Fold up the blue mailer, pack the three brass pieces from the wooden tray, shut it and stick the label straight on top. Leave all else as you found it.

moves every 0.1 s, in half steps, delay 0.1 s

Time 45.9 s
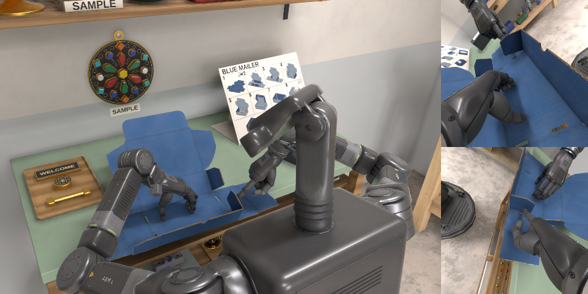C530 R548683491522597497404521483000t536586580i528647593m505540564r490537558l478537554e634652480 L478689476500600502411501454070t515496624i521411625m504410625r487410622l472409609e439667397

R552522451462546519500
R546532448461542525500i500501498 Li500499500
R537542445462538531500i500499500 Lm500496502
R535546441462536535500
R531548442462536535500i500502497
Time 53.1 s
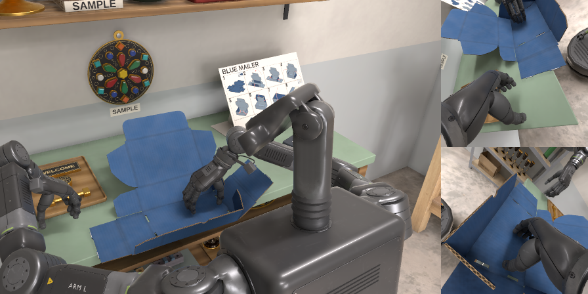C530 R499688484499600505412502453070t515504624i521589625m504589625r487589621l473590609e593661488 L403677452491599488432485429070t515496624i521410625m504410625r488410622l472409609e423649379

R504508499
hold
R502508500
Rm499501500
hold
hold
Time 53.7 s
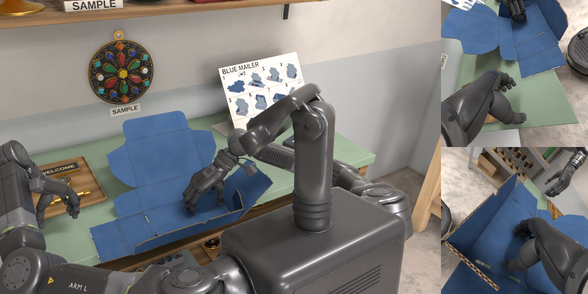C530 R499689484497600505412500453070t515504624i521589625m504589625r487589621l473590609e594661488 L403677452491599488432485429070t515496624i521410625m504410625r488410622l472409609e423649380

L502498502
hold
L502498502
hold
Ri499500501m501500500
hold
Lt518485500i500499501m500514500r500515500l497501500
Lt520473500i501481496m499511502r498513502l497515504
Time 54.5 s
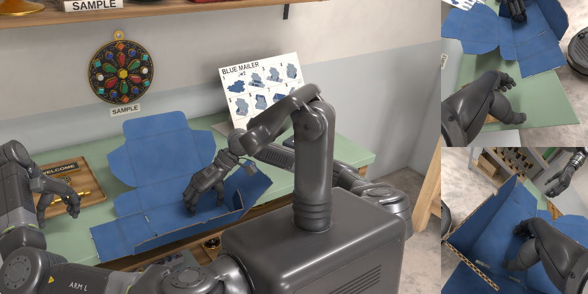C530 R499689484497600505412500453070t515504624i521589626m504590625r487589621l473590609e594661488 L403677452491599488432485429066t519493625i521410626m504414625r487414622l472409609e423649380

Lt518465495i502481496m500518496r498518498l498518504
Lt511459485i503481495m501518495r500518496l499518502
Lt506460477i503482492m501517494r501518495l502517500
Lt501464473i502484491m501516492r502516493l504516499
Ri500501499 Lt497473475i501486492m501515491r502516492l506515497
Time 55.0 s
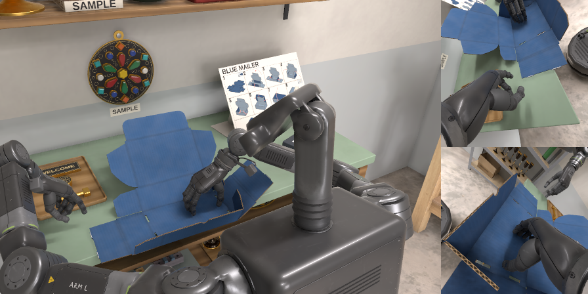C530 R499689484497600505412500453070t515504624i521589626m504590625r487589621l473590609e594661488 L403677452491599488432485429013t540438607i524382618m504439620r487441618l470435612e423649380

Li501486490m500514490r502515491l506515496
Li501489490m500513489r502514490l506514495
Lt503498496i501494494m501512488r502512489l505514494
Rt500501500m499500500 Lt507499496i501494494m500511488r502511488l506512494
Lt506499497i501494494m500509487r501510487l507509494
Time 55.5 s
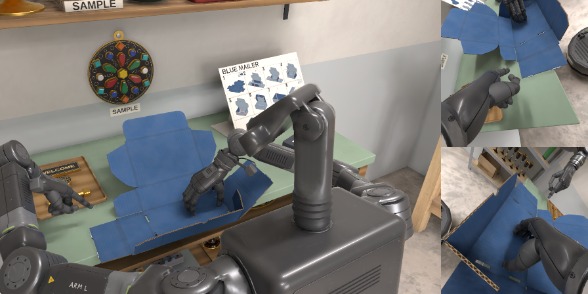C530 R499689484497600505412500453070t515504624i521589625m504590625r487589621l473590609e594661488 L403677452491599488432485429000t541417585i526366607m506463600r490465600l475458606e423649380

Lt504499498i501494494m500508487r501509487l507507495
Li500494494m500506487r501508487l507504496
R504512499i500500501m500500501 Li500494493m500503489r501505488l505501497
R504518499 Lt497501501i500494493m500501492r500502491l504501497
R504522499 Lt496501502i501495494m500499494r500499494l504501497
